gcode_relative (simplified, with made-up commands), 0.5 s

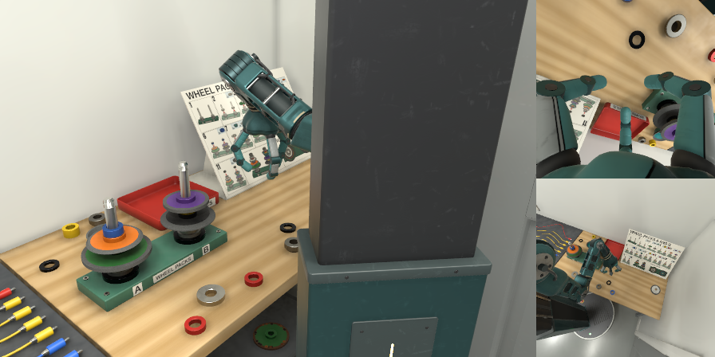R 316 138 135, 0 0 -100, -70 72 0, 60, tips 0 -39 145, 33 19 145, -33 19 145. Base. Camera -628 198 541, 91 -6 -41, -7 -100 -1

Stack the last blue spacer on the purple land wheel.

G91 G1 X-20.5 Y-74.7 Z-38.6 A0.2 B0.2 C-20.6 S60.6
